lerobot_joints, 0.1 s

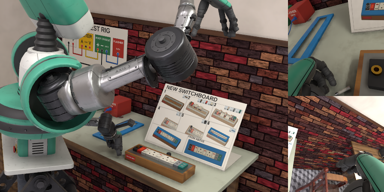R joints 122 37 -70 86 -97 105 -133, 475 -148 607, 0 0 -100, 100 0 0, 96, tips 15 -12 123, 21 106 124, 4 106 125, -13 107 122, -28 104 102. L joints -15 32 -20 121 -17 -85 104, 360 280 8, 23 -9 -97, -39 -92 0, 9, tips 17 -30 107, 18 -64 108, 6 -43 74, -10 -40 66, -22 -39 59. Torso joints 354. Base. Camera -129 -1068 744, 38 87 -31, 92 -38 6
{"right_j1.pos": 121.8, "right_j2.pos": 37.0, "right_j3.pos": -69.8, "right_j4.pos": 86.0, "right_j5.pos": -97.0, "right_j6.pos": 105.4, "right_j7.pos": -132.9, "right_grip.pos": 100, "right_thumb_x.pos": 14.9, "right_thumb_y.pos": -12.0, "right_thumb_z.pos": 123.1, "right_index_x.pos": 21.1, "right_index_y.pos": 105.7, "right_index_z.pos": 124.2, "right_middle_x.pos": 3.9, "right_middle_y.pos": 106.3, "right_middle_z.pos": 125.3, "right_ring_x.pos": -12.5, "right_ring_y.pos": 106.7, "right_ring_z.pos": 121.6, "right_little_x.pos": -28.1, "right_little_y.pos": 104.4, "right_little_z.pos": 102.2, "left_j1.pos": -14.7, "left_j2.pos": 31.7, "left_j3.pos": -19.5, "left_j4.pos": 120.6, "left_j5.pos": -16.6, "left_j6.pos": -85.5, "left_j7.pos": 103.5, "left_grip.pos": 9, "left_thumb_x.pos": 17.1, "left_thumb_y.pos": -29.9, "left_thumb_z.pos": 106.6, "left_index_x.pos": 18.0, "left_index_y.pos": -64.2, "left_index_z.pos": 107.8, "left_middle_x.pos": 6.1, "left_middle_y.pos": -43.1, "left_middle_z.pos": 74.2, "left_ring_x.pos": -9.9, "left_ring_y.pos": -40.1, "left_ring_z.pos": 65.9, "left_little_x.pos": -21.6, "left_little_y.pos": -39.3, "left_little_z.pos": 59.4, "t1.pos": 354.5, "forward.pos": 0.0, "left.pos": 0.0, "turn_left.pos": 0.0}

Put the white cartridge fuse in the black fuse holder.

{"right_j1.pos": 121.8, "right_j2.pos": 37.0, "right_j3.pos": -69.8, "right_j4.pos": 86.0, "right_j5.pos": -97.0, "right_j6.pos": 105.4, "right_j7.pos": -132.9, "right_grip.pos": 100, "right_thumb_x.pos": 14.9, "right_thumb_y.pos": -12.0, "right_thumb_z.pos": 123.1, "right_index_x.pos": 21.1, "right_index_y.pos": 105.6, "right_index_z.pos": 124.3, "right_middle_x.pos": 3.9, "right_middle_y.pos": 106.3, "right_middle_z.pos": 125.3, "right_ring_x.pos": -12.6, "right_ring_y.pos": 106.7, "right_ring_z.pos": 121.6, "right_little_x.pos": -28.2, "right_little_y.pos": 104.3, "right_little_z.pos": 102.2, "left_j1.pos": -14.5, "left_j2.pos": 31.1, "left_j3.pos": -19.9, "left_j4.pos": 119.3, "left_j5.pos": -17.3, "left_j6.pos": -84.8, "left_j7.pos": 104.2, "left_grip.pos": 9, "left_thumb_x.pos": 17.1, "left_thumb_y.pos": -30.0, "left_thumb_z.pos": 106.7, "left_index_x.pos": 17.9, "left_index_y.pos": -64.4, "left_index_z.pos": 107.9, "left_middle_x.pos": 6.8, "left_middle_y.pos": -43.3, "left_middle_z.pos": 74.1, "left_ring_x.pos": -9.9, "left_ring_y.pos": -40.2, "left_ring_z.pos": 66.5, "left_little_x.pos": -21.4, "left_little_y.pos": -39.3, "left_little_z.pos": 59.5, "t1.pos": 354.5, "forward.pos": 0.0, "left.pos": 0.0, "turn_left.pos": 0.0}
